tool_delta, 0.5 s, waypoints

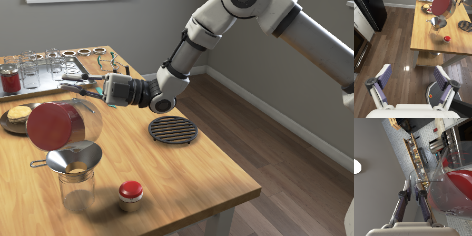R -214 334 679, -93 -23 -28, -9 90 -44, 9. L -137 341 183, -42 64 64, 83 0 55, 96. Camera 1596, 4 51 86, 100 -8 0

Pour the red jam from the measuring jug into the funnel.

R513494491508502511491 L500500500
